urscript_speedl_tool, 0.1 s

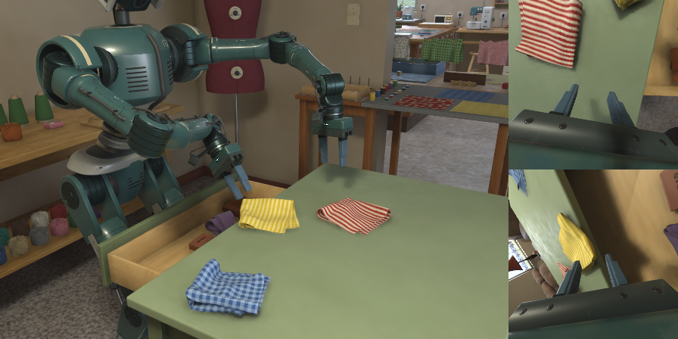R -40 520 1214, 46 73 -51, -48 69 55, 44. L 214 459 1283, 7 99 -9, -67 11 73, 54. Base. Camera 1362, -1 35 94, 100 2 0

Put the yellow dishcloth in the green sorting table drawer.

speedl(in_tool([0.002, 0.045, 0.014, 0.55, -0.01, -0.02]), a=5) # right
rq_move(153) # right
speedl(in_tool([0.000, 0.000, 0.000, 0.00, 0.00, 0.00]), a=5) # left
rq_move(130) # left
set_base([0.000, 0.000, 0.00])
